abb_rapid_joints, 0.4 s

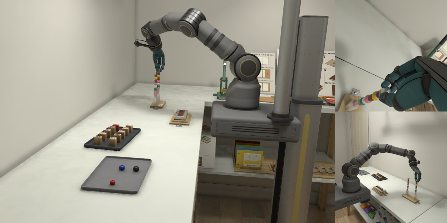R joints -9 50 -63 77 8 63 71, 448 -333 974, 0 0 -100, -38 -93 0, 5, tips 12 31 104, 20 48 105, 5 48 105. Torso joints 517. Base. Camera 182 1402 1174, 12 -97 -23, -99 -13 3
MoveAbsJ [-9.2,49.7,-63.2,76.8,8.3,63.1,71.1], vmax, fine, tool0;
g_MoveTo 4.6;
Set_thumb [12.2,30.6,103.6];
Set_index [20.2,47.9,104.7];
Set_middle [4.5,47.5,104.5];
Set_torso [516.9];
Set_base [0.0,0.0,0.0];

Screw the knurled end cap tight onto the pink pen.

MoveAbsJ [-6.2,29.3,-52.2,96.4,4.5,33.2,32.5], vmax, fine, tool0;
g_MoveTo 10.0;
Set_thumb [12.1,27.3,103.9];
Set_index [20.6,51.0,104.8];
Set_middle [4.5,50.5,104.7];
Set_base [0.0,-0.3,0.0];
